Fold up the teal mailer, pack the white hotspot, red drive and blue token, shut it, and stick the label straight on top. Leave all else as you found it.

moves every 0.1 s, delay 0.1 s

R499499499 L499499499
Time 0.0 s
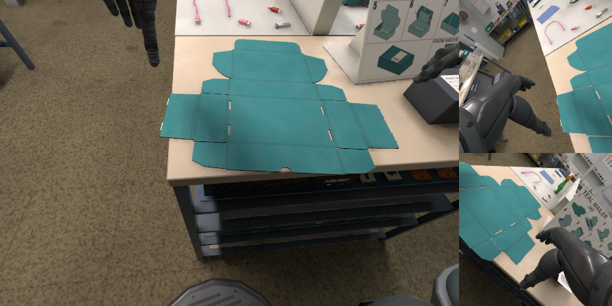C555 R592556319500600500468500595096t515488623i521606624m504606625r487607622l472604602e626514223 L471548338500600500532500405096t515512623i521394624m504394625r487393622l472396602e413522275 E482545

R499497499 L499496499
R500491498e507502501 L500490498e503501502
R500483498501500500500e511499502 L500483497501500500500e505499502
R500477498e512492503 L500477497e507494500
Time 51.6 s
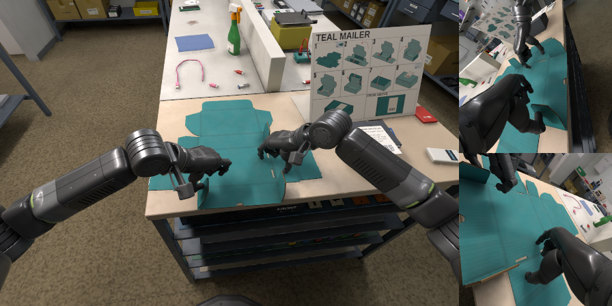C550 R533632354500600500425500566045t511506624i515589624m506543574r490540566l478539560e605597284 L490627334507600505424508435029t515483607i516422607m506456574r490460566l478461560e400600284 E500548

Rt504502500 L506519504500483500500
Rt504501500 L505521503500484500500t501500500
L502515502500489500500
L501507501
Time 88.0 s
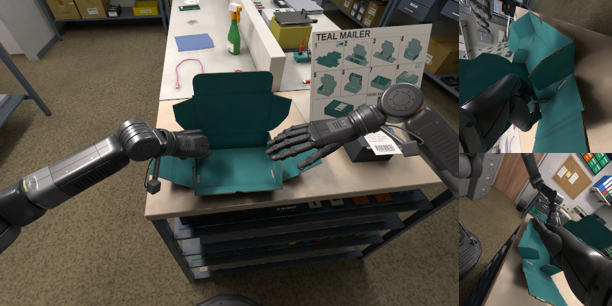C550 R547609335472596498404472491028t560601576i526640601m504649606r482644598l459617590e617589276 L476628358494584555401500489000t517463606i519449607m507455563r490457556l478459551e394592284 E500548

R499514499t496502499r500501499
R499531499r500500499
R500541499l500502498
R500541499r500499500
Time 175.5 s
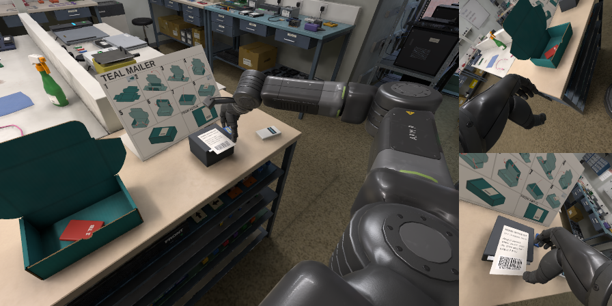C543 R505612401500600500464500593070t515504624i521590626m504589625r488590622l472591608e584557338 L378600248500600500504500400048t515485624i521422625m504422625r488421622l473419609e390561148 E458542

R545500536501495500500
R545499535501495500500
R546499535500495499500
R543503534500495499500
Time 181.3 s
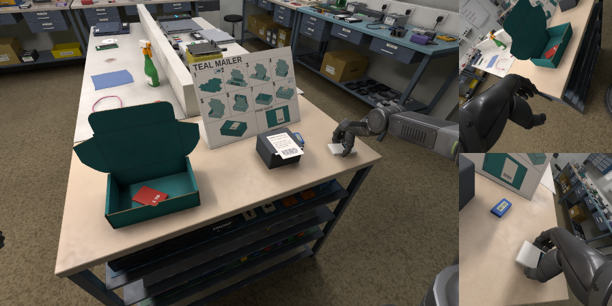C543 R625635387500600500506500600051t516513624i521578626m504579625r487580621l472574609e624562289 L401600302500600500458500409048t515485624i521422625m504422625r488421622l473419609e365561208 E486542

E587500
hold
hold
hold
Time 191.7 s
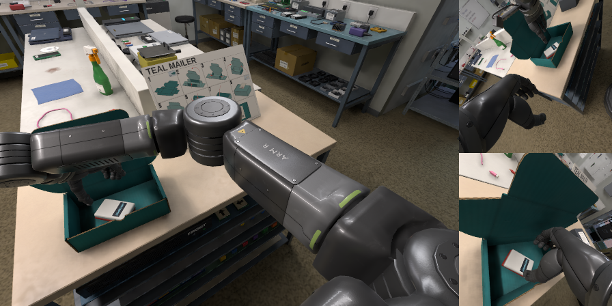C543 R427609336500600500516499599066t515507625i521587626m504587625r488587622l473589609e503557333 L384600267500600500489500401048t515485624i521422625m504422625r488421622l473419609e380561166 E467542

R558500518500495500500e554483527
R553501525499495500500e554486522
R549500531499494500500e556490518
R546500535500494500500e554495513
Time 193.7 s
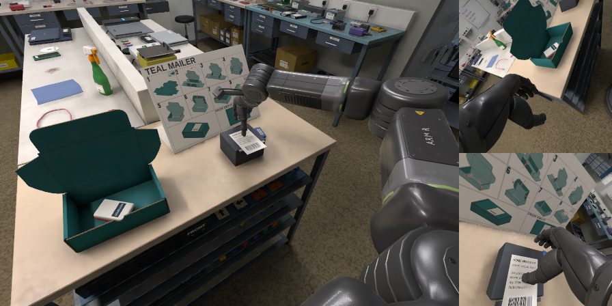C543 R514612411500600500477500597078t515500625i521593626m504593625r488593622l473595607e581555337 L383600267500600500489500401048t515485624i521422625m504422625r488421622l473419609e379561166 E467542

R539505539500495500500
R531515532501495500500
R522532521
R511524510501498500500
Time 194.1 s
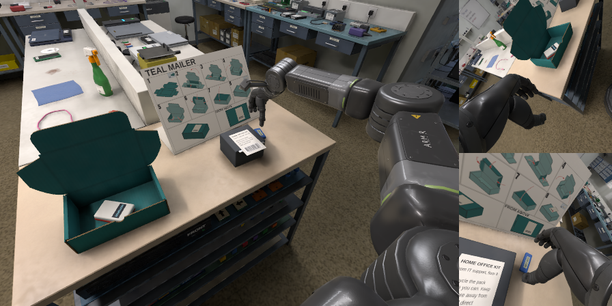C543 R529619426500600499470501595078t515500625i521593626m504593625r488593622l473595607e578559338 L383601267500600500489500401048t515485624i521422625m504422625r488421622l473419609e378561166 E467542

R503509503
hold
hold
hold
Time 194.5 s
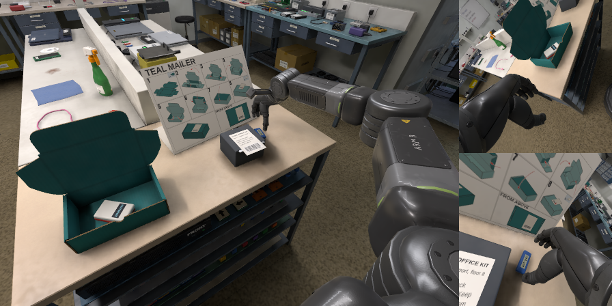C543 R530622427499600500469500595078t515500625i521593626m504593625r488593622l473595607e578560338 L383601267500600500489500401048t515485624i521422625m504422625r488421622l473419609e379561166 E467542

hold
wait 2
R499499499
hold
hold
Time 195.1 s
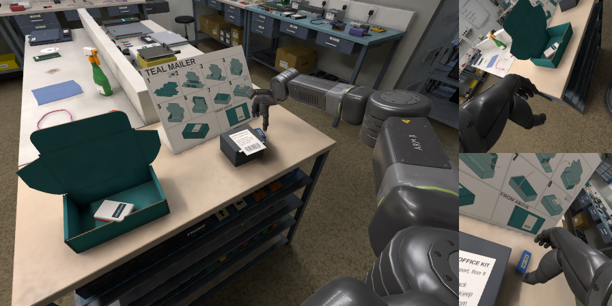C543 R530622427500600500469500595078t515500625i521593626m504593625r488593622l473595607e578560338 L383601267500600500489500401048t515485624i521422625m504422625r488421622l473419609e379561166 E467542

hold
R500511499t500499500i500501500m500501500r500501500
R500522498500499500500
R500527497
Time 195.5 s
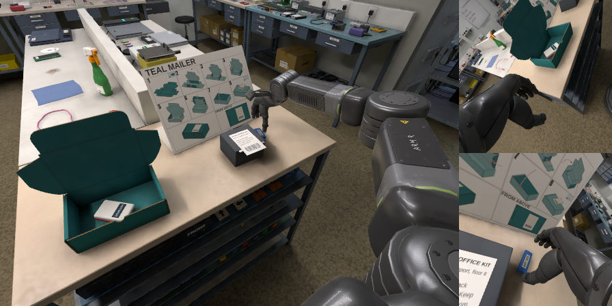C543 R530626427500600500469500595079t515500625i521594626m504593625r488594622l473595607e577562338 L383601267500600500489500401048t515485624i521422625m504422625r488421622l473419609e379561166 E467542

R500522498500499500500
R500518499
R500515499
R500509499
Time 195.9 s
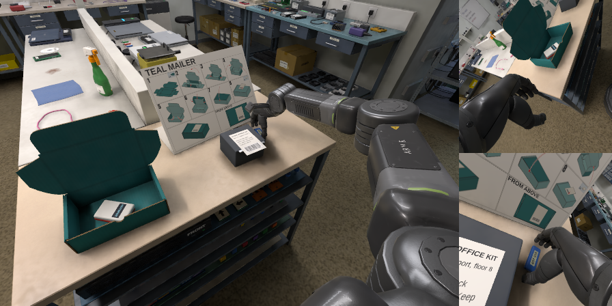C543 R529635426500600500468500595079t515499625i521594626m504594625r488594622l473595607e576565338 L383601267500600500489500401048t515485624i521422625m504422625r488421622l473419609e379561166 E467542

hold
hold
Rt500502500i500498500m500497500r500498500l500497501
Rt500504500i500496500m500495500r500496500l500495502
Ri500496500l500495502
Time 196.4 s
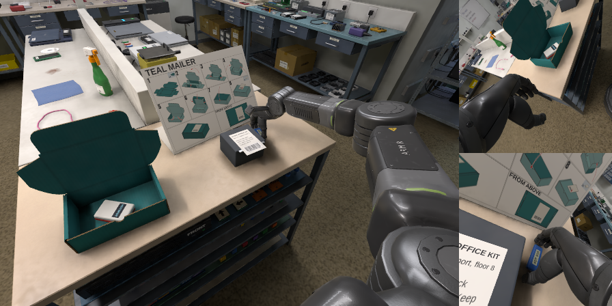C543 R529635426500600500468500595078t515500625i521593626m504593625r488593622l473592608e576566338 L383601267500600500489500401048t515485624i521422625m504422625r488421622l473419609e379561166 E467542

Rt500504500i500496500m500495500r500496500l500495501
Rt500504500i500496500m500495501r500496500
Rt500504500i500496500m500495501r500496500l500497500
Rt500504500i500496500m500495500r500496500l499497499
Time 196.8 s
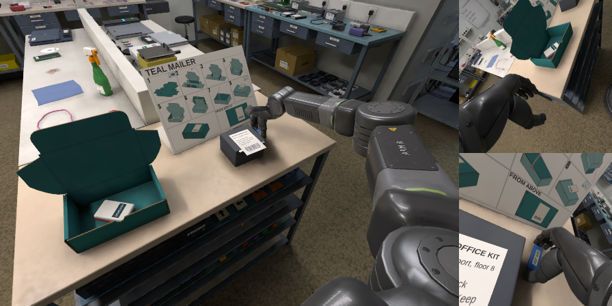C543 R529635426500600500468500595067t515506625i521587626m504589625r488587622l473585610e576566338 L383601267500600500489500401048t515485624i521422625m504422625r488421622l473419609e379561166 E467542

Rt500504500i500496500m500495500r500496500
Rt500504500i500496500m500495500r500495500l500497500
Rt500499500i501500500m500495500r500495500l500495500
Ri500501500m500495500r500495500l500494500
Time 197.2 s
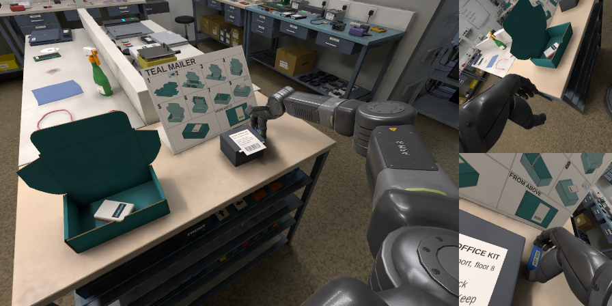C543 R529635426500600500468500595062t515508625i521584626m504585625r488582622l472581609e576566338 L383601267500600500489500401048t515485624i521422625m504422625r488421622l473419609e379561166 E467542

Rm500495500r500495500
Rt500506500i500498500m501500500r500499500l500503500
Rt500516499i500493500m500499500
Rt501524497i500489499m500497499
R500500500t500522497i500489499m500495499
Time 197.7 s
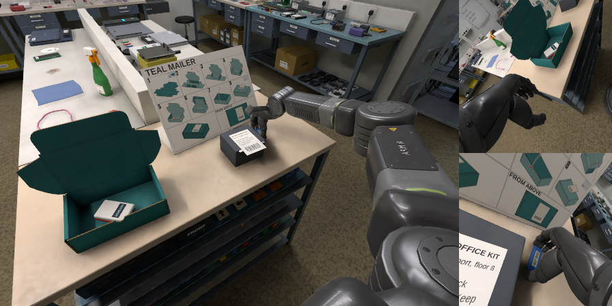C543 R530635426500600500468500595060t516509624i521584626m504584625r487581622l472581609e576566338 L383601267500600500489500401048t515485624i521422625m504422625r488421622l473419609e379561166 E467542

Rt500522497i500486499m500491499r500496499l500498500
hold
Ri499486499
Rt501522497r500499500
hold
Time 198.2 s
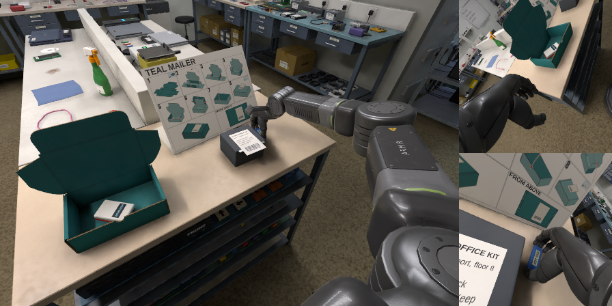C543 R530635426500600500468500595059t515510624i521584625m504584625r487578621l472579609e575566338 L383601267500600500489500401048t515485624i521422625m504422625r488421622l473419609e379561166 E467542

hold
E509500
E532500
E565500
E596500
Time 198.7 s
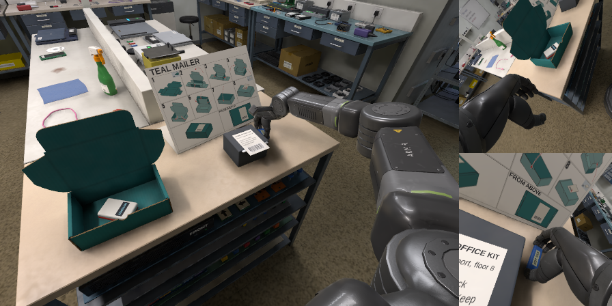C543 R542635424500600500474500597059t515510624i521584625m504584625r487578621l472579609e582566333 L386601274500600500482500402048t515485624i521422625m504422625r488421622l473419609e375561174 E471542

E612500
E608500
E585500
hold
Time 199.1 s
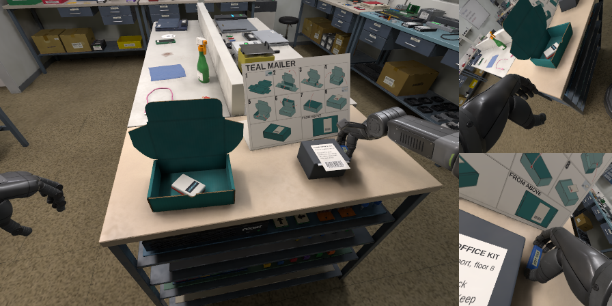C543 R621635388500600500518500598059t515510624i521584625m504584625r487578621l472579609e619566289 L416601319500600500442500418048t515485624i521422625m504422625r488421622l473419609e363561233 E496542

hold
hold
hold
hold
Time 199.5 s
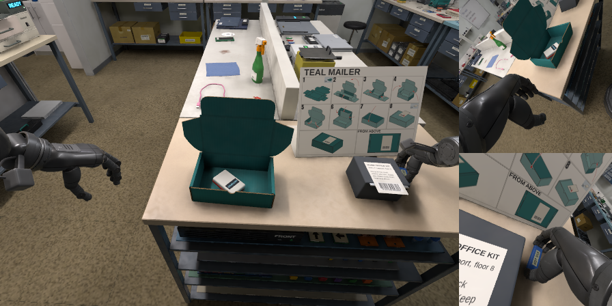C543 R640635372500600500530500595059t515510624i521584625m504584625r487578621l472579609e626566274 L428601329500600500433500426048t515485624i521422625m504422625r488421622l473419609e365561250 E503542

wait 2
R500488499
R500474499e505486496
R500456500
R496448499
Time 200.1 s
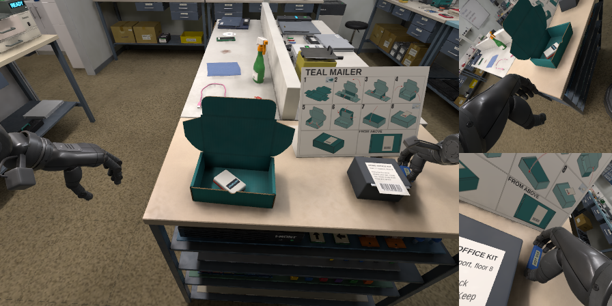C543 R640628371500600500530500595059t515510624i521584625m504584625r487578621l472579609e627561272 L428600329500600500433500426048t515485624i521422625m504422625r488421622l473419609e365561250 E503542

R483448496500499500500
R469460492
R455475489500498500500
R447488487500498500500
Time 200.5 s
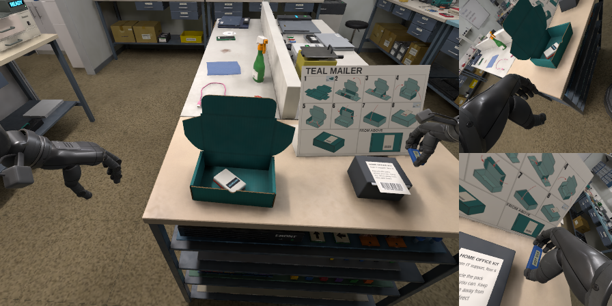C543 R632610369500600500529500596059t515510624i521584625m504584625r487578621l472579609e630555267 L428600329500600500433500426048t515485624i521422625m504422625r488421622l473419609e365561250 E503542

R444496486500498500500e502494496
R444497486500498500500
R444497486499497500500
R444498486499497501500
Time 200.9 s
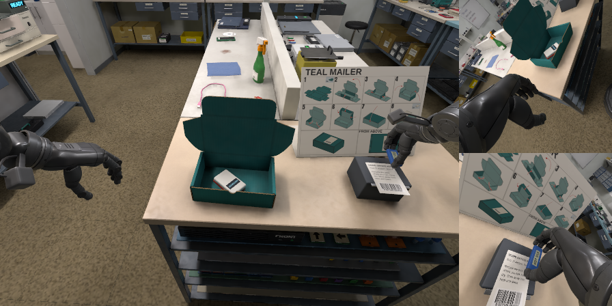C543 R610609364501600501526499596059t515510624i521584625m504584625r487578621l472579609e631554266 L428601329500600500433500426048t515485624i521422625m504422625r488421622l473419609e365561250 E503542

R443497487
R445497487500498500500e493496514
R443497488500497500500
R443496489
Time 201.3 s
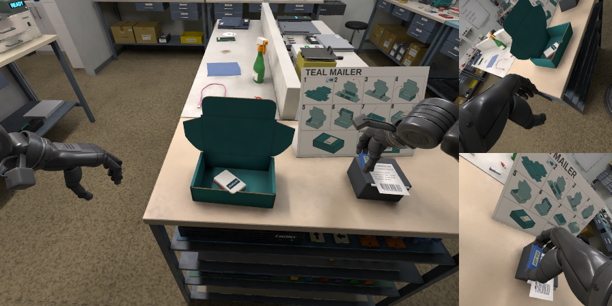C543 R587607358501600500523499597059t515510624i521584625m504584625r487578621l472579609e628552271 L428600329500600500433500426048t515485624i521422625m504422625r488421622l473419609e365561250 E503542

R443495492500498501500
R442497494499497500500e479496530
R443498498499497500500e473495534
R443497501500498500500e471496534
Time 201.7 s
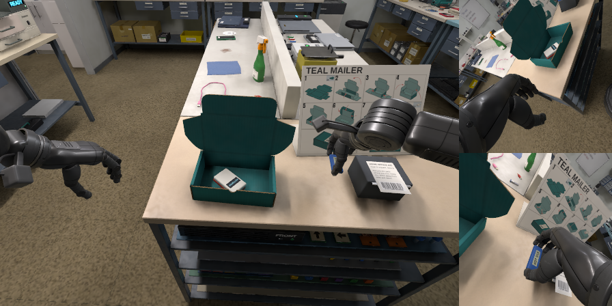C543 R564606355500600500520500598059t515510624i521584625m504584625r487578621l472579609e620551283 L428600329500600500433500426048t515485624i521422625m504422625r488421622l473419609e365561250 E503542

R444498503500498501500e467499534
R443496505500497501500t500522497r501500500e464498533
R443495506e460497532
R443497505500498500500e456499531
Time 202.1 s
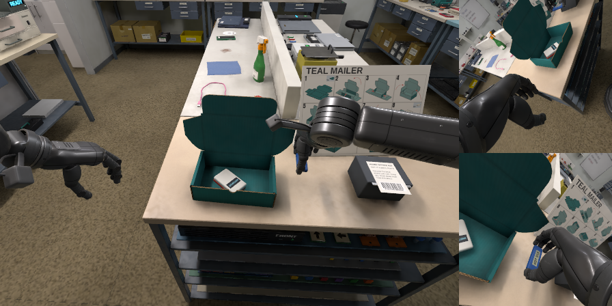C543 R541605357500600500516500599059t515510624i521584625m504584625r487578621l472579609e605550296 L428600329500600500433500426048t515485624i521422625m504422625r488421622l473419609e365561250 E503542

R443497505500498500500e454498528
R444497505500497500500e452499525
R443495506501497500500e452497521
R447499505
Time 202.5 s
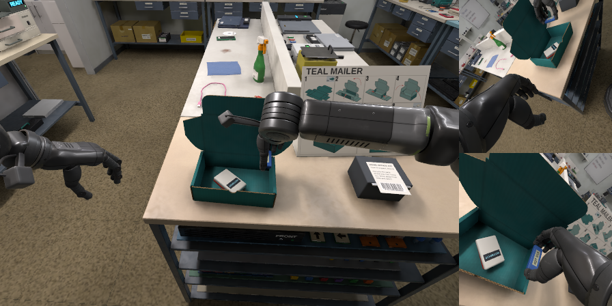C543 R517604359500600500513500599059t515510624i521584625m504584625r488578621l472579609e586550307 L428600329500600500433500426048t515485624i521422625m504422625r488421622l473419609e366561250 E503542

R453508504501498501500
R463519503500498501500
R480517501
R493506500
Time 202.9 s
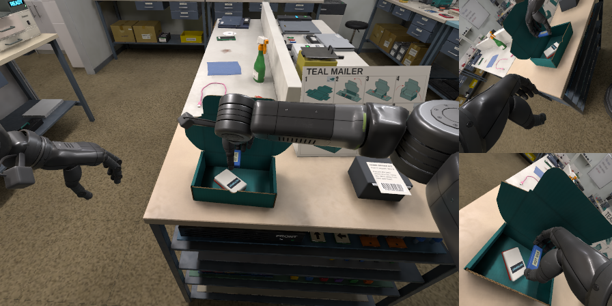C543 R499609361500600499511501599059t515510624i521584625m504584625r488578621l472579609e572553311 L428600329500600500433500426048t515485624i521422625m504422625r488421622l473419609e366561250 E503542

hold
hold
hold
R501499499
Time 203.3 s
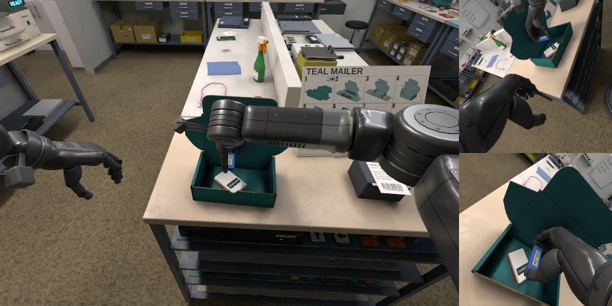C543 R499610361500600500511500599059t515510624i521584625m504584625r488578621l472579609e572554311 L428600329500600500432500426048t515485624i521422625m504422625r488421622l473419609e366561250 E503542

hold
R503499499
hold
hold
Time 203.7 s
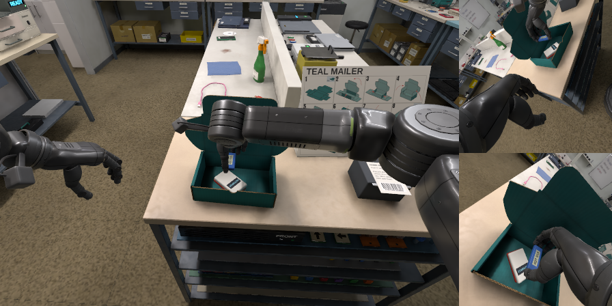C543 R499610361500600500511500599059t515510624i521584625m504584625r488578621l472579609e572554311 L428600329500600500433500426048t515485624i521422625m504422625r488421622l473419609e366561250 E503542

hold
R501513499
R501528499e496512501
R501536498
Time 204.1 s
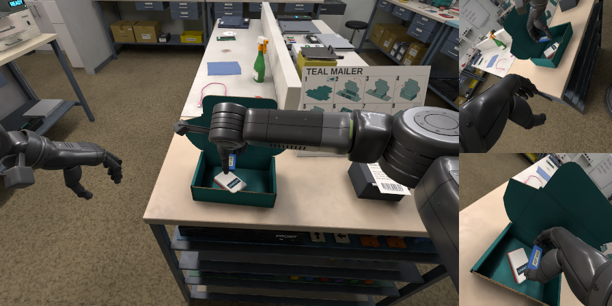C543 R499615361500600500511500599059t515510624i521584625m504584625r488578621l472579609e572556311 L428600329500600500433500426048t515485624i521422625m504422625r488421622l473419609e366561250 E503542

R501532499
R501525499
R501518499
R501508499
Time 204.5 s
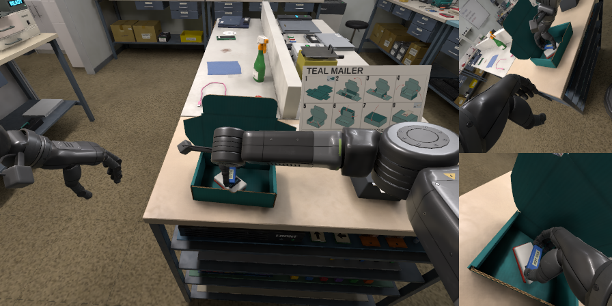C544 R499626361500600500511500599059t515510624i521584625m504584625r488578621l472579609e571562310 L428600329500600500433500426048t515485624i521422625m504422625r488421622l473419609e366561250 E503542

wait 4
Rt501517498i500490499m500493499
Rt500506500i500496500m500498500
Rt500499500i500501500m500501500r500501500l500501500
Rt500499500r500502500l500502500
Rt500499500i500502500m500502500r500503500l500503500
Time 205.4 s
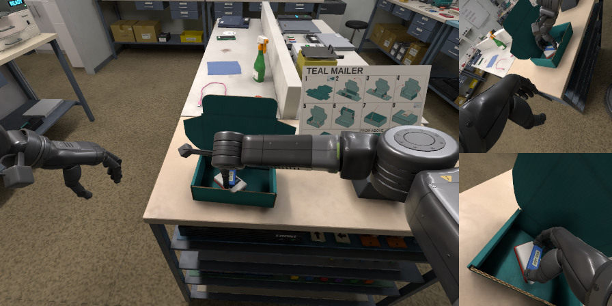C544 R499627361500600500511500599062t515509624i521585625m504586625r488579621l472580609e571562310 L428600329500600500433500426048t515485624i521422625m504422625r488421622l473419609e366561250 E503542

Rt500498500i500502500m500502500r500503500l500503500
Rt500494500i500506500m500506500r500508500l500507500
Rr500511500l500510499
Rt500496500i500503500m500503500
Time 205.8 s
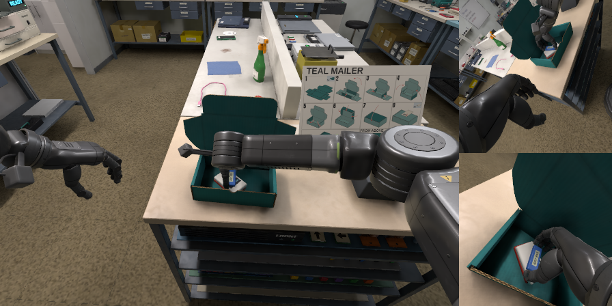C544 R499627361500600500511500599070t515505624i521589626m504590625r488584622l472586609e571562310 L428600329500600500433500426048t515485624i521422625m504422625r488421622l473419609e366561250 E503542

Rt500499500m500499500
R501498499m500499500r500501500
R501490499
R501479499
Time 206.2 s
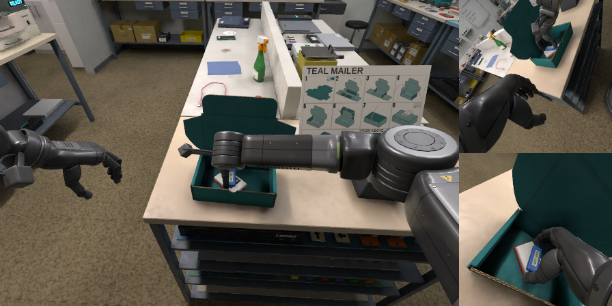C544 R499627361500600500511500599073t515503624i521591625m504591625r488591621l472592608e571562310 L428600329500600500433500426048t515485624i521422625m504422625r488421622l473419609e366561250 E503542

R501468499e501481501
R501462499e500477501
R500457499500499500500e501476500
R500459499e502478499
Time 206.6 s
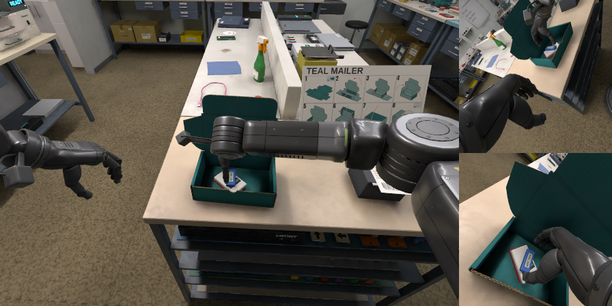C544 R499614361500600500511500599073t515503624i521591625m504591625r488591621l472592608e572554311 L428600329500600500433500426048t515485624i521422625m504422625r488421622l473419609e366561250 E503542

R501473499e499487500
R502489499e499494500
Re500501500
hold
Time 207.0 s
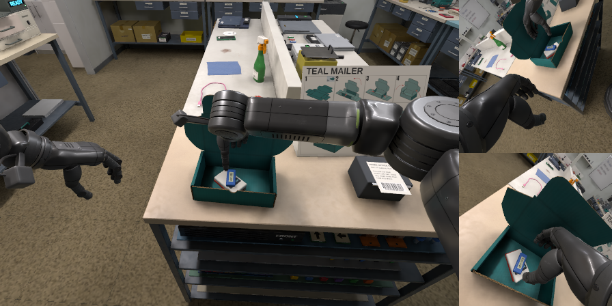C543 R499605361500600500510500600073t515503624i521591625m504591625r488591621l472592608e573550310 L428600329500600500433500426048t515485624i521422625m504422625r488421622l473419609e366561250 E503542

R501500499
R503490499503499499500t500506500i500495500m500494500r500494500l500495501 L510499504502500497500
R507473499507498499500t500512500i500489500m500489500r500489500l500489501 L526499513506501490500
R511459499510496498500t500512500i500488500m500488500r500488500l500487501 L540500520509501485500
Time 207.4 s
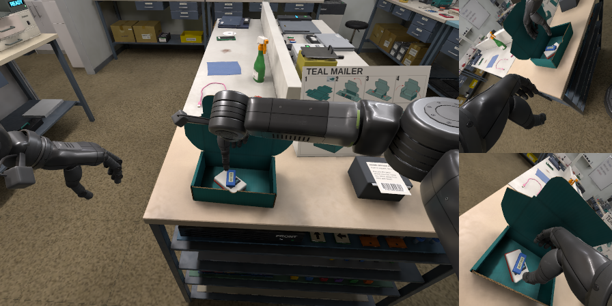C543 R500603361501600502509498600068t515505624i521588625m504588625r488588621l472589609e574549310 L431600330503600502432504426048t515485624i521422625m504422625r488421622l473419609e366563252 E503542

R513454499512496498500t500511500i500488500m500488500r500488500l500489500e516474493 L545500522511501484500
R513455499512495498500t500510500i500488500m500488500r500488500l500490500e515473492 L546500523511501484500
R512455499511495498500t500509500i500495500m500495500r500495500l500496500 L545501523511501483500
R512454499511495498500t500504500i500494500m500495500r500495500l500496500 L544501523511501483500
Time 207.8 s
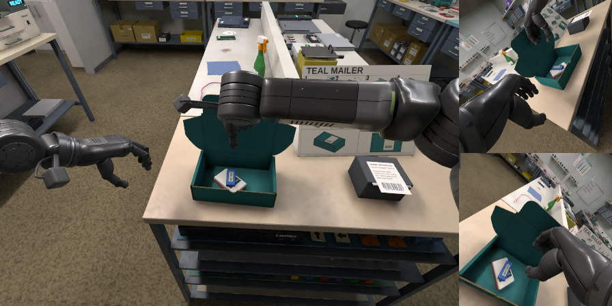C544 R504585361502598518502482598038t515519624i521573626m504572625r488573622l472574610e581538307 L449600340525595516435529430048t515485624i521422625m504422625r488421622l473419609e371574260 E503542

R513456499511496497500t500503500 L544502522510500484500
R512459506511496498500i500498500m500498500 L545501523510500484500
R510466518510497498500t501511498i500494499m500496499 L545502523511501483500
R506479530506498499500t500502500i500498500m500499500e499495499 L540511523510501486500
